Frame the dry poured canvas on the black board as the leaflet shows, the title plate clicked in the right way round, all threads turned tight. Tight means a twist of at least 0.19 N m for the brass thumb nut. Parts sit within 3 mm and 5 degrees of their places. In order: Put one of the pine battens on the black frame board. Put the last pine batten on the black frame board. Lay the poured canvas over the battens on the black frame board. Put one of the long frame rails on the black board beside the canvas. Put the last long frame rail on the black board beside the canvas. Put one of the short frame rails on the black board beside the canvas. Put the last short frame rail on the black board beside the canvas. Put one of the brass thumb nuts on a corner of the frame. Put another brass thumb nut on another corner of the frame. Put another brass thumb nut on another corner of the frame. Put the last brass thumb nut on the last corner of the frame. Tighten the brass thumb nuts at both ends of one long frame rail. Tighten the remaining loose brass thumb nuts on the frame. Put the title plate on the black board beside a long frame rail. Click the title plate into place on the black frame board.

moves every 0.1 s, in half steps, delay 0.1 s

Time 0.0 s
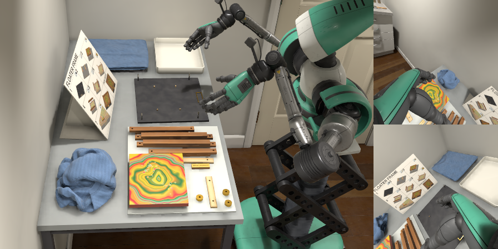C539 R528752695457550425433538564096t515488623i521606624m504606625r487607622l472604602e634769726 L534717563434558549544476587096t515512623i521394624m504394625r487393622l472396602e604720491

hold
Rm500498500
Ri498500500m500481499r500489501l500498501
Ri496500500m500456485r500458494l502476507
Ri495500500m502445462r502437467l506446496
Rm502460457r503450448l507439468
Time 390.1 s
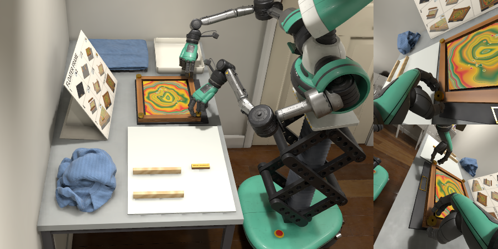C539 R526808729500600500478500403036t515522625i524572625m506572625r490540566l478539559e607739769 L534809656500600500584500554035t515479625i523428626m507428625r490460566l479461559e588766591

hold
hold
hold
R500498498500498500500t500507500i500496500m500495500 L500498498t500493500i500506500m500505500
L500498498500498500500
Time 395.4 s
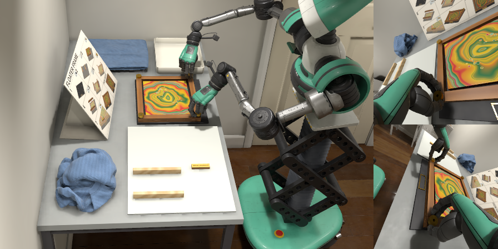C539 R526810729501600500475500403023t515527625i524565625m506565626r490540566l479539559e607738769 L534810656499600500586501551021t515472625i524436625m507434625r490460566l478461560e589767589

R502498500500552500500t499500500i500495500m500494500 L502500498498550498500i500505500m500505500
R502500500502578500500t500502499i500499500m500498499 L502500500500578500500t500497500i499501500m499501500e501486425
R502500502502582500500t501508498i499498499m500496498r500500499 L504500499500582500500t500491498i499502499m499502499r500500499l501499499
R500500502500578500500t502514496i499496498m500493496r500500497l500501498 L504500499500578500500t500485497i499505498m499504498r500500497l501499497
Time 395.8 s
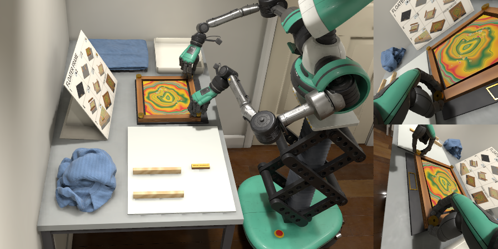C539 R526810729501600500440501420020t514528625i524561626m506563626r490540566l479539559e612736772 L534810656499600499599501515020t516472624i524438626m506437626r490460566l478461560e589765582

R500500502500572500500t502516496i499494498m499490496l501500497 L502500500500574500500t500485496i499508497m500505497e507480440
R500498500500568502500r500500497l501501497 L500500500500570500500t499486496i498509497m500507497r500500497l501500497
R500498500500566502500i499493498r500500497l501501498 L500498498500568500500r500500497
R500500500500570500500r500500497l501501498 L502498498500572500500r500500497l500500498
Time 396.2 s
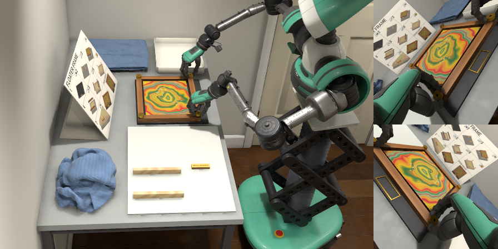C539 R526810729501600500410501456018t515530624i524561625m506563626r490540563l479539556e619733774 L534811656499600499595500468017t516470624i524438625m506437625r490460563l479460557e590762569

R500500500500574500500r500500497l500500498 L502500498500574500500r500500497l500500498
R500498500502578500500 L500500498502576498500
R500498500502582500500r500501497l500500498 L500500498502582498500r500499497l500499498e489468496
R500500500500584500500 L500500498500586500500
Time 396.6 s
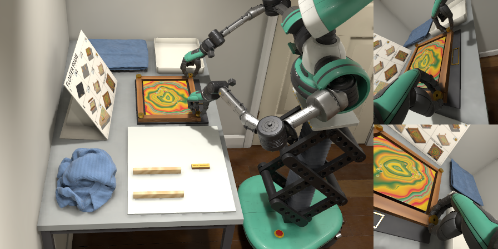C539 R526810729501600500401501516017t515530624i524561625m506563626r490540560l479540554e617735773 L534811656500600499559499419017t515470624i523438625m506437625r490460559l479460554e590757564

R500500500500586500500 L498500498500586500500
R500498500502590500500m500490496r500501498l500501499e435524469 L498500498502588500500r499499498l500499498
R498500500502592500500 L498500498502592500500
R498500500502580498500t501509498i499495499m500494498r500501499 L498500498502584500500t499491498i500506499m500505499r500499500l500500499
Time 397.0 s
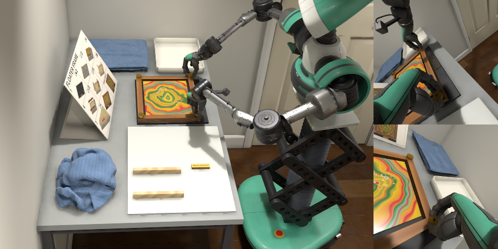C539 R526810729500600499432500573017t515530624i525561625m506563626r490541557l478541552e606740768 L534811655499600499498499400017t515470624i523438625m506437625r490459557l478459552e587755569

R500498500500548498500t500502500i500499500m500499500r500500501l500499500 L500500500502550500500t500498500i500501500m500501500r501500501l500501501
R500500500500508498500t501500500i500501500m500501500r500499501l500499501 L500500500500508500500t500501500i500499500m500499500
R500500500500458500500t501499500i500502500m500502500 L500500500500458500500t500501500i499498500m500498500r500501501e508496460
R502500500500422500500t501499500i500503500m500502500 L500500500500422500500t500502500i499498500m500498500
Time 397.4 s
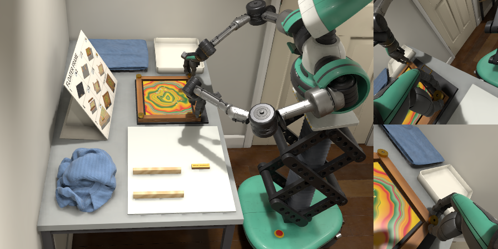C539 R525810729501600499451501587020t515528625i525562625m506564626r490541558l478540552e598743764 L534811655499600499474499403020t515471625i524437626m506435625r491459557l478460552e584755578

R504498499500410500500t500498500i500503500m500503500 L502498500500410500500t500502500i500498500m500498500
R502500500498408500500t499495499i500507500m500506499r500500502l501500502 L502498502502410500500t500504499i500494499m500496499r500500502l501500502e521504450
R502500500498408500500r500500504l501499504 L502500502502410500500t500503500r500502503l501502503e526534472
R502498500498410500500t500498500i499504500m500503500r500499504 L502500502502410500500m500498500r500500505l501501505
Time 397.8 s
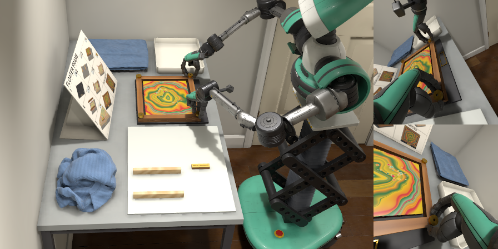C539 R526810729501600500408501538029t515525624i525567625m506569626r490540559l478540554e611738771 L534811655499600499539499408027t515474624i524432625m506432625r490460559l479460553e588754565

R502498500498414502500r500498503l500500503 L500498500502416500500t500501500i500499500r500500504
R500498500498420502500t500501500r500500502l500500503 L498498500500422500500i500501500r500499503l500500503
R498498502498426500500r500500502l500500502 L498500500500424500500r500500502
R498498502498430500500l500500502 L500500500500428498500r500500502l500500502
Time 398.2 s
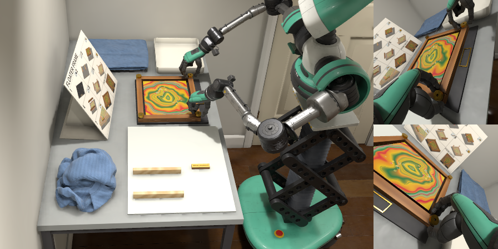C539 R526810729501600501403502477032t515524624i524570625m506571626r490539563l478539558e619734774 L534811656499600500585501447030t515476624i523430625m506431625r491460564l479461558e592761565

R498498502498432502500m501499499r500500502 L500500502498430498500
R500498500498430500500 L500500500498430498500
R500498500498428500500r500501501 L500502500498426498500e488510558
R500498498498422500500t500503500i500496500m500496500r500501501l501500500 L500502500498422498500t500497500i500503500m500504500
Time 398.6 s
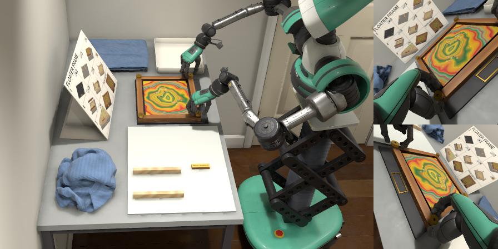C539 R526810729501600500427501432031t515524624i524570625m507570625r490539565l478539559e617734773 L534810656500600500600500497030t515476624i523430625m506431625r491460565l479461560e591766574

R500500498498414500500t500504500i500495500e448518479 L500500498498414500500t500496500i500504500m500505500e490508580
R500500498498420502500t500504500i500495500m500496500 L502500500498420498500m500505500
R498498498498456502500t500504500i500495500m500495500 L502500500498456498500t500497500i500504500m500505500
R500500498500500500500t500504500i500495500m500495500 L502500500498500498500t500497500i500504500m500505500
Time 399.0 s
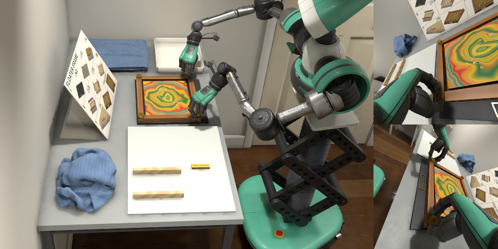C539 R526810729500600500471500404023t515527624i524565625m507566625r490540566l479539559e608738769 L534810656499600500588501548023t515473624i523434625m506435625r491460565l479461560e589768589

R502498500502546500500t500499500i500495500m500495500 L502500498498546500500t500499500i500504500m500500499
R502498500502576500500t500504499i500498499m500499499 L502500498500576500500t500502500i500504500m500499499e501486427
R502500502502582500500t501510497i499497498m499497498r500500498l500500498 L504500499500582500500i500502500
R500500502500578500500t502515496i499495498m499494497r500500497 L502500500500578500500t499494499m500504500
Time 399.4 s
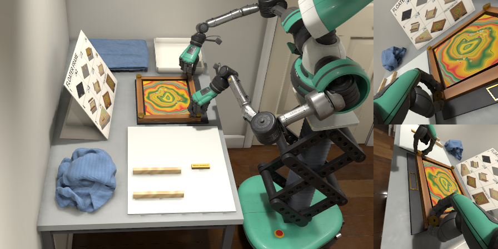C539 R526810729501600500442501419020t515528624i524562626m507563625r490540566l479539559e612736772 L534810656499600499599501516022t516473624i524437626m506436625r491460565l479461560e589767582

R500498500500574502500t502514496i498493498l500500497 L502500502500574500500t500488497i499505498m500507498r499500498l500500498
R500498500500568502500m500493497r500500497 L502500502500570500500t501485496i499507497m500508497r500500497l501500497e507478449
R500498500500566500500r500500497l501501498 L502500500500568500500t500491498i499505498m500505498r500500497
R500498500500570500500t502511497m500494498l501501498 L502500500500570498500r500500497l501499497
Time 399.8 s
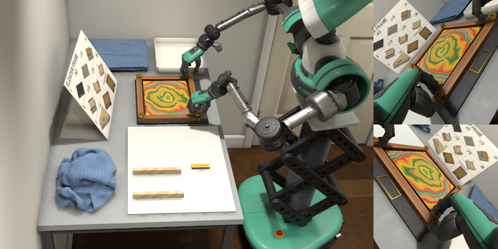C539 R526810729501600500408501460018t515530624i524562625m506563625r490540562l479539556e619733774 L534811656499600499593500463017t516470624i524437625m506438625r490460563l479461557e591763569

R500498500500574500500t502512497r500500497l500501498 L502500500500572498500r500500497
R500498500500578500500t502513497m500493498l500500498 L504500499502576500500t500490497i499506498m500506498r500500497l500500498
R500498500502584500500m500493497r500501497l500500498 L504500499502582500500t501488497m500507498r500500497l500500498
R500498500502588500500i499492498l500501498 L502500498500586500500i499507498l500500498
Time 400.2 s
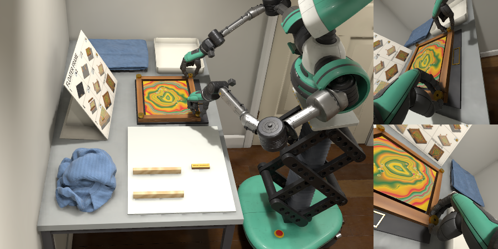C539 R526810729501600499401501515018t515530624i524562625m506563625r491540559l479540554e617734773 L534811656499600499559500419018t515470624i524437625m506437625r490460560l479460554e591758564

R500498500502588500500e442520476 L500500500500588500500m500508497r500499498l500499498
R500498502502590500500r499501499l500501498 L502500500500590498500l500499498
R500498502502592500500 L502500498500592498500m500507497r499499499
R500500500502582498500t501509498i499495499m500495499 L502500498502582500500t500492498i499504499m500505498
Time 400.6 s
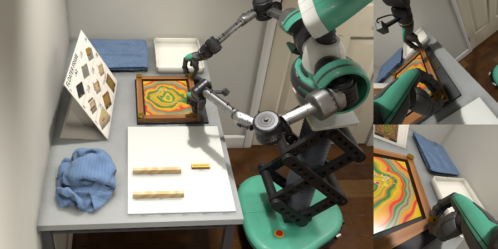C539 R526810729500600499432501573018t515530624i524562626m506563625r490541557l478542551e606739769 L534811655500600499497499400017t516470624i524437625m506438625r491459557l479459552e587756570

R500498500502550498500t500502500i500499500m500499500r501500500l500500501 L502500498502550500500t500498500i500501500m500501500r500501500l500500501
Rt500500499i500501500m500501500 L502500498500520500500t500501500i500499500m500499500
R502500500500504500500t501499500i500502500m500502500 Lt500502500i500499500m500499500
R502500500t501499500i500503500m500502500 Lt500502500i500498500m500498500
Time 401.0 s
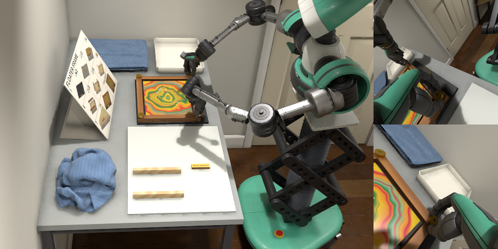C539 R525810729500600500457500590021t514528624i524563626m506564625r491542557l478542552e598743763 L533811655500600500466500406020t516471624i524436625m506436625r490460558l478459552e584756580

Rt501498500i500503500m500503500 Lt500503500i500498500m500498500
Rt500496500i500507500m500505500r499499502l500500501 L502500500t500504500i500496500m500494500r500500502l500500501
Ri500505500r499499504l500500503 Lm500494500r500500504l501502503
Rt500498500l501498505 Lr500501504l501502503
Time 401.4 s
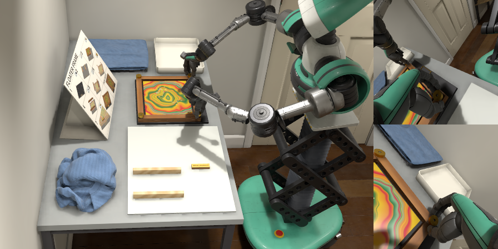C539 R526810729500600500457500590029t515525624i524568626m506568625r490541558l478542553e598743763 L534811655500600500466500406028t515475624i524432625m506432625r490460559l478459553e584756580

R500500500500488500500r500499506l500499503 L500500500500488500500i500499500m500499500r500499504l501502503
R500498500500454500500 L498500500500452500500r500499504l500500502e511500454
R502498500500422500500r500501503l500500502 L500500500498420500500l500500502
R504496497498410500500r500500502 L502496502500410502500
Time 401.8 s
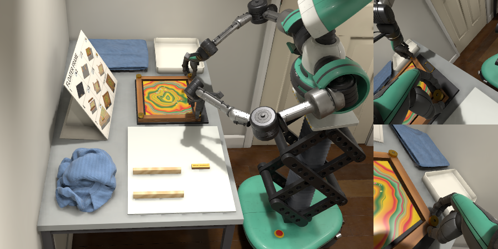C539 R525810729501600500438501578032t515523624i524570626m506570626r490540564l478540556e601742765 L533811655500600499489499401031t515476624i524431625m506429625r491460564l479461557e585756576

R504498497498410500500 L504498501502410502500r500500502l500500502e521502448
R502498500498410500500r500500501 L502498502502412500500
R502500500498412500500l500499501 L502500502502414500500
R500500502498418502500 L500498502500418500500
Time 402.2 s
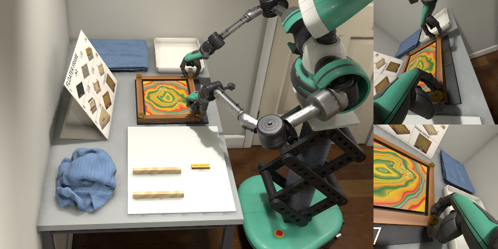C539 R526810729502600500403502522032t515523624i524570626m506570626r490540566l478540558e613736772 L534811656499600499553500415031t515476624i524431625m506429625r491460566l479461559e590756564

R500498502498422502500 L500498502500422500500
R500498502498426500500l501500501 L498498500500424500500
R498498500498430500500 L498500500500428500500
R498498500498432502500 L500500500500432500500
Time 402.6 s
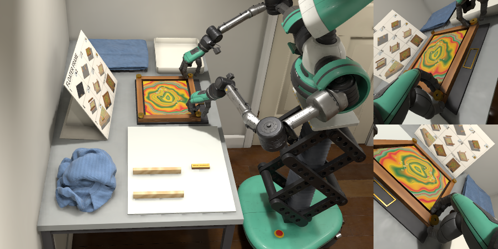C539 R526810729502600500406502466032t515523624i524570626m506570626r490540566l479539559e619733774 L534811656499600500591500458031t515476624i524431625m506429625r491460566l479461559e591760566

R498498500498430502500 L500500500500430498500
R500500500498428500500 L500500500498426498500
R500500500498424500500t500504500i499495500m500496500 L500502500498422498500t500497500i500504500m500504500
R500500498500416500500t500505500i499493500m500494500e449516481 L500502498498416498500t500496500i500505500m500505500e491512578
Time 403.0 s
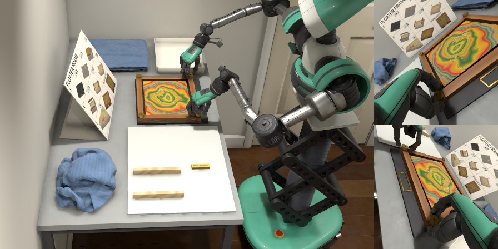C539 R526810729501600500431501428032t515523624i524570626m506570626r490540566l479539560e616735773 L534811656499600500600501502031t515476624i524431625m506429625r491460566l479461559e590765576

R500498498500418500500t500505500i500493500 L500500498498418498500t499496500i500505500m500505500
R500496498498450502500t500505500i500493500m500494500 L500498500498450498500t499496500i500505500m501505500
R502498498498494500500t500499500m500494500 L502500500498494498500t500496500i500505500m501505500
R502498500502542500500i500499499m500494499 L504500497498542500500t500501500i499506500m500501500
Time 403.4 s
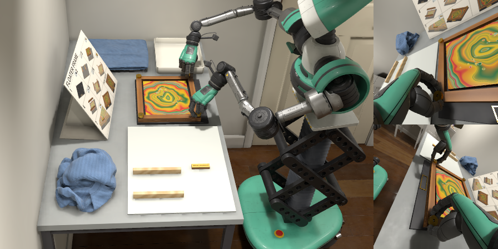C539 R526810729500600499476499403020t515527625i524562626m506563626r490540566l479539560e606738769 L533810656499600500586501552020t515472624i524437626m506436626r491460566l479461559e589767590

R500500502502574500500t500507498i499496498m500498498 L504500499500574500500t500497499i499502499m500502499e501488427
R502500502502582500500t501514497i499494498m500497498r500500497l500500498 L502500500500582500500t500491498i499504498m500504498r500500498l500499499
R502500502500580500500t502518495i499491498m500494497 L502500502500578500500t501485496i499507497m500507497r500500497l501500497
R502498500500574502500t503516496r500500497l501500497 L502500502500574500500l501499497
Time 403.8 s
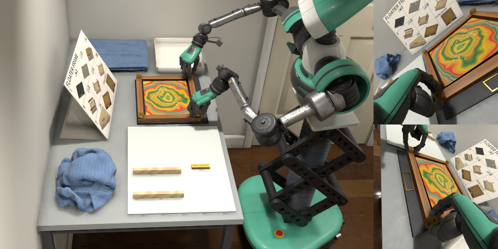C539 R526810729502600500431501427019t514528624i524561626m507563626r490540565l479539559e614735772 L534811656499600499600501503019t516471624i524438626m507437625r491460565l479461559e589765578

R502498500500568502500i498491497m499492497r500500497 L502500500500570500500t500486496i498508498m499507497r499500497e507478449
R500500500500566500500r500500497l501500498 L502500500500568500500t500491497i499506498m499506498r499500497l501500498
R500500500500570500500t504515496r500500497l500500498 L502500500502568500500r500500497l500500498
R502500500500574500500t504513497i498493498m500493497r500500497l500500498 L502500500502572498500t500489497i499507498r500500497l500500498
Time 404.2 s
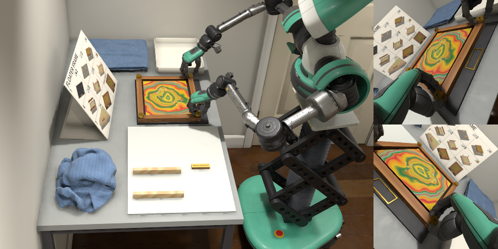C539 R526810729501600500404501471018t514529624i524560626m506563626r490540561l479540556e619733774 L534811656499600499588500452018t515470624i524438625m506437625r490460562l479461555e591761567

R500500500500576500500t504514496i498492497l500500498 L502500500500576498500t500488497i499508498m500507498l500500498
R500498502502580500500m500491496r500501497l500501498 L502500500500580500500t500487497m500508497r500499497l500499498e489470496
R500498502502584500500t503514496l500501498 L500500500500582500500l500499498
R500500500502588500500l500501498 L500500498500586500500i498507498r500499498
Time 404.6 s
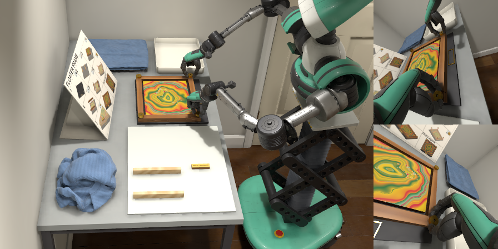C539 R526810729501600499402501520018t515529624i524561626m507563626r491540559l479540553e616735773 L534811656499600499554499416017t515470624i524439625m506437625r490460559l479460553e590756564

R500498500502590500500e435524469 L500500498500588500500r500499498l500499499
R500498500502590498500r499501499l500501499 L500502498500590500500
R502500500500586498500t501510497i499493498m499494497 L500500498502586500500t500490497i499505498m500505498
R502498500500556500500t500504499i500498499m500498499r500501500 L500500500502558498500t500496499i500502499m500502499r500500501
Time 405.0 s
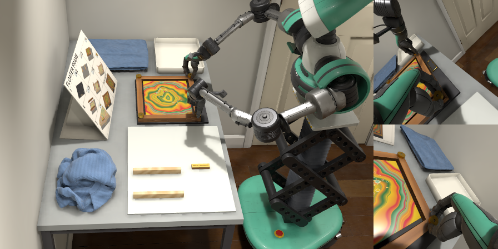C539 R525810729500600499442501582018t516529624i524561626m507563625r490541557l478541551e603740767 L534811655499600499484499401017t515470624i524439626m506437625r490458556l478459551e586755572

R502498500502516500500t500499500i500501500m500501500r501499501l500499501 L500500500500518500500t499500500i500499500m500499500l500501501
R502498500500466498500i500501500m500501500 L500500500498468500500t499501500i500499500m500498500e506496469
R502498500500426498500t501498500i499502500m500502500 L502502500498426500500t499501500i500498500m500498500
R502498500500410500500t500498500i500502500m500502500 L502500500498410500500t499502500i500498500m500497500
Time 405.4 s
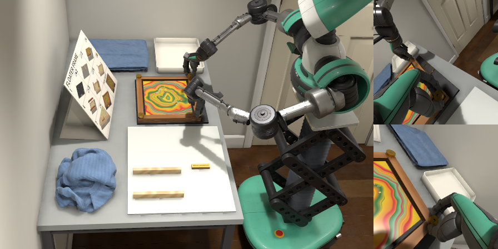C539 R525810729501600499441501580021t516527624i524563626m507564626r491541557l478541552e600742765 L533811656499600499486499401021t515472624i524436626m506436625r490458557l478460552e585755576

R502498498498408502500t499495500i500507500m500506500r500500501l501500501 L504498499500410500500t500505500i500493500m500495500r500501501l501500501e520500444
R502500498498408500500t499496500i500507500r499500504l501499504 L502498502502412500500t500504500i499493500r500500503l501501504e527528466
R502500500498410500500t499498500i500505500m500503500r499499504l500499503 L502500502502410500500i499496500r500501504e526542486
R502498502498414502500r499500506 L500498500500414500500
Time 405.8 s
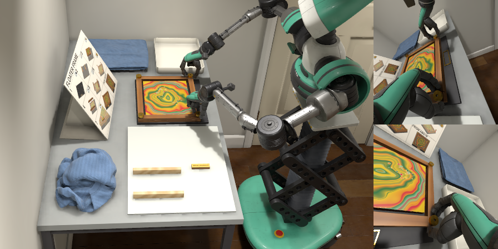C539 R526810729501600500406501533031t516523624i524569626m507569626r491540559l479540554e613736772 L534811656499600499543499410030t515476624i524430626m506431625r490459559l479460554e590757564

R502500500498420500500r500500504l500500502 L500498500500420500500i500501500r500500502l500500502
R500498500498424500500r500501503 L498500500500424500500m501500500r500500502
R498498500498428502500r500500502 L498500500500428500500l500500502
R498498502498432502500l500500502 L500500500500430498500r500500502
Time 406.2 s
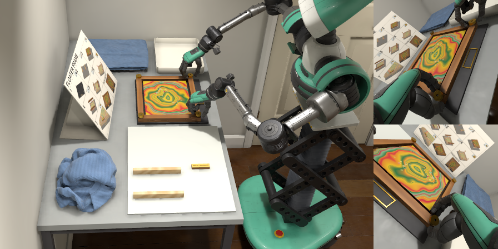C539 R526810729502600501406502467032t515523624i524570626m507570626r490540565l478540557e619734774 L534811656499600500590501456031t515476624i524430626m506431625r490459563l478461557e592763566

R500498502498432500500 L500500500498430498500r500500502l500500502
R500498500498428500500 L500502500498426498500e486508557
R500500500498424500500t500503500i500496500m500496500l501500501 L502502500498422498500t500497500i500503500m500503500r500501502
R500500498498416500500t500505500i500494500m500494500e451514481 L500500498498416498500t500495500i500506500m500505500e489506576
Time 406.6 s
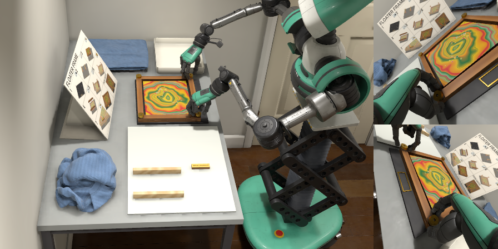C539 R526810729501600500435501424032t515523624i524570626m507570626r490540566l478539559e616735773 L534811656499600501600501508031t515476624i524430626m507431625r490459565l478461559e591767576

R500498498498416500500t500505500i500493500m500494500 L500500498498416498500t500495500m500505500
R498496498498446502500t500505500i500493500m500494500 L502500498498446498500t500495500i500506500m500505500
R500500500500490500500t499500500i500493500m500494500 L504502499498488498500t500501500i500506500m500505500
R500500500502538500500t499500500i500493500m500497500 L502500498498538500500t500501500i500506500m499500500
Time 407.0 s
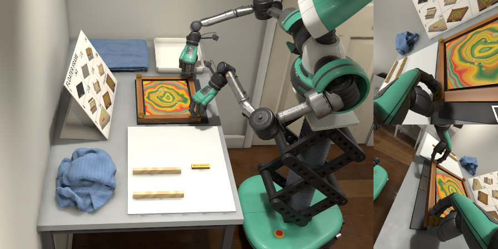C539 R526810729501600499476499403021t516527625i524562626m507563626r490540566l479539559e606738769 L534811656499600500585501552020t515472625i524437626m507436626r491460566l478461559e589768590

R502500500502574500500t500505499i499497499m499497499 L502500500498574500500t500496499i500502499m500502499e500486429
R502500502502582500500t501512497i499497498m499496497r500500498l500500499 L504500499500582500500t500489498i499504498m500504498r499499498l501500499
R500500502500578502500t502517495i498495497m499493496r500500497l500500497 L504500501500578498500t501484496i499506497m500506498r500500497l501500497
R500500502500574502500m500491496 L502500502500574500500t500485496i498509497m499507497r500500497
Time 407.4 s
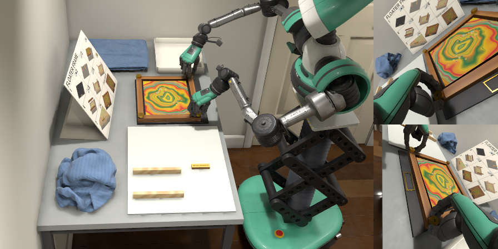C539 R526810729502600500433501426018t515529624i524560626m506563626r490540565l479539558e614735772 L534811656499600500600501505019t516471625i524437626m507437625r490460565l479461559e590766579

R500498500500570502500i499493497r500500497l501500498 L500500500500570500500r500500497l501500497e506478447
R500498500500568500500m500490496r500500497l501501498 L500498500500568500500t500491497i499507498m500505498r500500497
R500498500500568500500i499492498l501501498 L500498500500570500500t501490497r500500497l500500498
R502498500500572500500i498493498r500500497l500500498 L502500500500572498500t501488496i499508497m500505498r500500497l500500498
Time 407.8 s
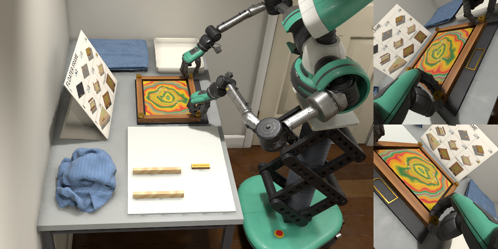C539 R526810729501600500405501470017t516530624i524560625m507563626r490540561l479540555e619733774 L534811656499600499589500454018t515471624i524438626m506438625r490460561l479460555e591762568

R502498500500576500500l500500498 L502500500500576498500t501490498i499506499m500504499l500500498
R500498500502582500500r500501497l500500498 L502500500502582500500t501489497i499507498r500499497l500499498
R500498500502588500500 L502500498502586500500t501487497m500505498l500499498
R500498500502590500500r500501498l500501498e444520478 L500500498500588500500t501485496i499508497m500506497
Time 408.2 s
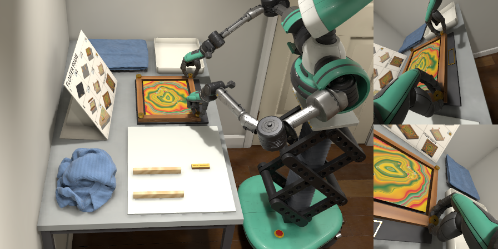C539 R526810729501600499404501527017t516530624i524560625m507563626r490540558l479540553e615735773 L534811656500600499548499412018t515471624i524438626m506437625r491460558l479460553e590758564

R502498502502590500500 L500500500500588500500t501486496r499499499l500499499
R502498502502592498500 L500500500502590500500m500506498
R502498500502586498500t501510497i499494498m499492497r500501499 L502500500502588500500t500489497i499506498m500504499
R502498500502556498500t500504499i500498499m500498499r500501500 L502500500500558502500t500496499i499502499m500501499r501500500
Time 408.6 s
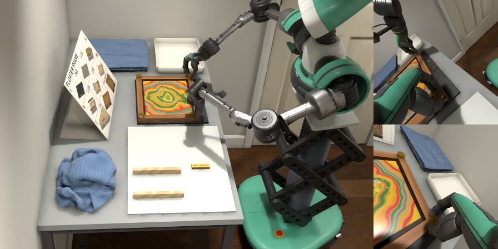C539 R525810729500600499436501577017t516530624i524560625m507563626r490541557l478541551e603740767 L533811656500600499492499400018t515471624i524438625m506438624r490459557l478459551e587757573

R502498500500524500500t499500500i500501500m500501500r500500501 L502500500500524502500t500501500i500499500m500499500l500501500
R504498497500506500500t500499500i500502500m500502500r500499501 Lt500501500i500499500
R502498498t500498500i500502500m500502500 Lt500502500i500498500m500498500
Rt500498500i500502500m500502500 Lt500502500i500498500m500497500
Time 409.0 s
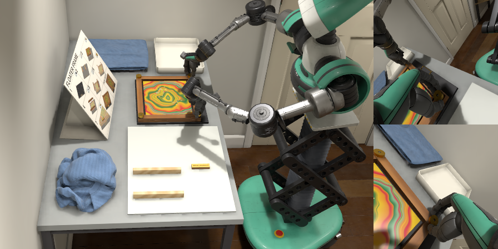C539 R526810729500600500458500591020t516528624i524562626m507565626r491541557l478541551e598743763 L533811656499600500466500406021t516472624i524436625m506437625r491459557l478459551e585756580

Rt500495500i499507500m500505500r500500501l500499501 Lt500505500i500494500m500495500r500501502l501500502
Rt500497500i499507500m500505499r500500504l500499503 Lt500503500r499501502l500500503
Rm500503499l500499503 Lm500497500r499501506l500501503
R500500500500494500500r499501505l501499506e503490504 L500498500500494500500r499500504l500501505
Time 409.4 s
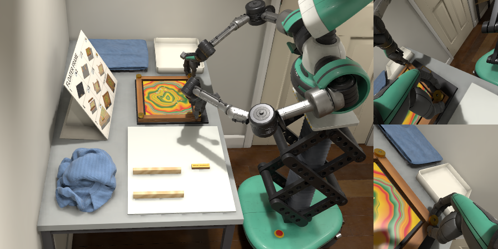C539 R526810729501600500458501591030t516524624i524568626m507569626r491541559l478540552e597743763 L534811655499600500466499406030t515476624i524431625m506432625r491460558l478460553e585756580

R500500500500460500500t499500500r499500504 L500498498500460500500i499500500r500500503e508498460
R502498500500426500500r500500503l500499504 L502498498500426500500m500499501r500500502l501500504
R504498501500410500500r500500502l500500502 L504498499500412500500r500500502
R504498499498408500500r500500502 L504498501500410500500r500500502e522504446
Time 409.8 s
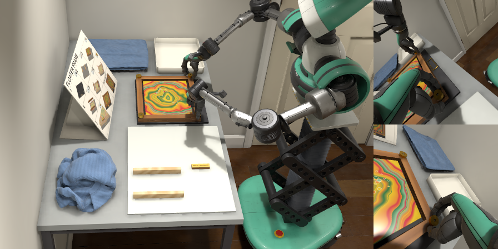C539 R525810729501600500434501575031t515524624i523570626m507570625r490541564l479539558e603740767 L533811655499600499494499400031t515477624i524430625m506430625r490460563l478461558e587756572

R502498500498410500500 L502498502502410500500r500500502e521516463
R500498500498410502500 L502498502502410500500
R500498500498414502500 L500498502502414500500
R500498502498420500500 L498498502500420500500
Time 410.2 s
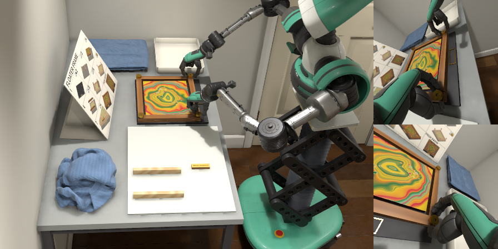C539 R526810729502600500401501517031t515524624i523570626m507570625r490541566l479539559e615735773 L534811655500600499558500418032t515477624i523430625m507430626r490460565l479461559e591759564

R500498502498426500500 L498500500500424500500
R498498502498430502500 L500500500500428500500
R498498502498432502500 L500500500500430500500
R500500502498430500500 L498500500498430498500
